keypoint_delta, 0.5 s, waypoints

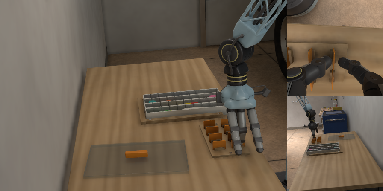R 248 675 1235, 1 100 -10, 7 -10 -99, 12, tips 0 -19 176, 30 124 158, 0 16 178, -30 120 161. Camera 723, -3 38 92, 100 7 0

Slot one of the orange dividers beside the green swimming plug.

R500501502501499489499501509t500505500i500500500m500495500r500504496
